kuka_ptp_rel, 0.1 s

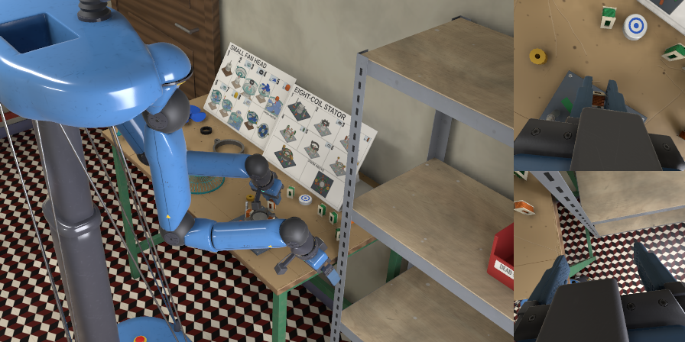R joints 52 -5 111 23 -87 -50, 387 -467 115, 50 0 -87, 0 -100 0, 94. L joints -46 21 71 -28 -81 70, 518 -91 75, 47 19 -87, 37 -93 0, 21. Torso joints 758. Base. Camera -591 -1430 1403, 50 65 -57, 79 -61 0

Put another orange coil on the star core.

L: PTP_REL {A1 -0.02, A2 -0.03, A3 0.06, A4 -0.01, A5 -0.03, A6 0.00}
L: GRIP(0.3)
